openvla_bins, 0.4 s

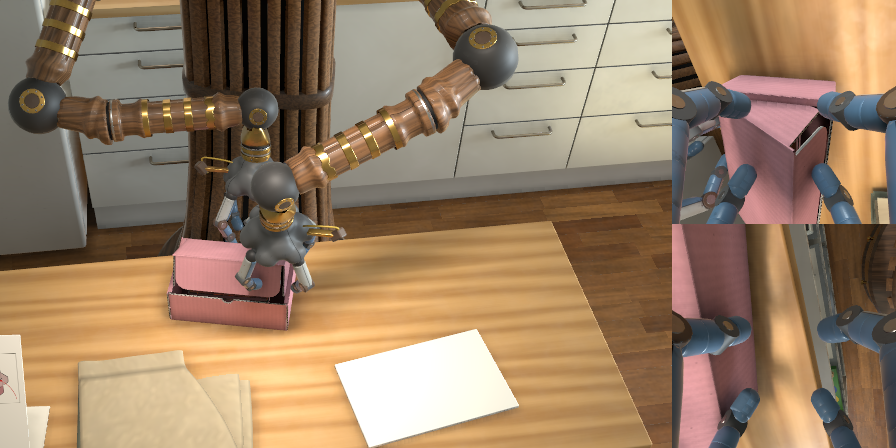R -172 21 2018, -7 86 50, 75 -29 60, 85, tips 0 -52 179, 52 0 179, 0 52 178, -50 2 178. L -109 79 1839, -3 50 87, 64 68 -37, 86, tips 0 53 179, 52 0 179, 0 -52 179, -52 1 179. Base. Camera 2365, 5 -70 -71

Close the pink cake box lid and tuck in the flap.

128 128 128 128 128 128 110 128 128 128 128 128 128 128 128 128 126 127 128 128 130 138 128 128 128 111 128 128 128 128 128 128 128 128 128 128 127 127 128 128 128
